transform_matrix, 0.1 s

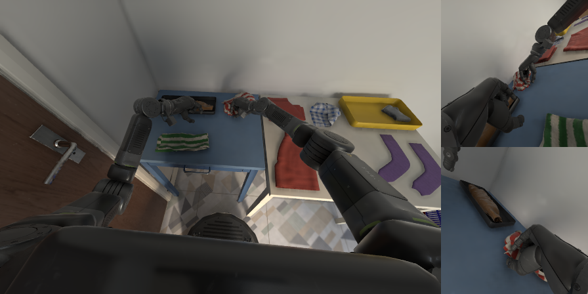R 685 -10 791, 18 32 -93, 76 56 34, 9, tips 15 30 124, 15 63 126, 6 43 74, -10 40 66, -21 39 59. L 558 161 882, 23 -31 -92, -72 59 -38, 24, tips 15 -20 124, 15 -74 125, 6 -44 75, -10 -40 66, -21 -39 59. Base. Head 5 55. Camera 83 7 1373, 54 5 -84, 9 -100 0
right matrix: -0.629 0.755 0.184 0.685 0.765 0.560 0.318 -0.010 0.137 0.341 -0.930 0.791; gripper: 0.009; thumb: 0.015 0.030 0.124; index: 0.015 0.063 0.126; middle: 0.006 0.043 0.074; ring: -0.010 0.040 0.066; little: -0.021 0.039 0.059
left matrix: -0.657 -0.717 0.232 0.558 -0.749 0.588 -0.306 0.161 0.083 -0.375 -0.923 0.882; gripper: 0.024; thumb: 0.015 -0.020 0.124; index: 0.015 -0.074 0.125; middle: 0.006 -0.044 0.075; ring: -0.010 -0.040 0.066; little: -0.021 -0.039 0.059
base: 0.000 0.000 0.000
head: 0.087 0.958

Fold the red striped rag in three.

right matrix: -0.629 0.755 0.184 0.686 0.765 0.560 0.318 -0.010 0.137 0.341 -0.930 0.791; gripper: 0.001; thumb: 0.016 0.035 0.123; index: 0.016 0.058 0.124; middle: 0.006 0.043 0.073; little: -0.021 0.039 0.060
left little: -0.020 -0.039 0.060
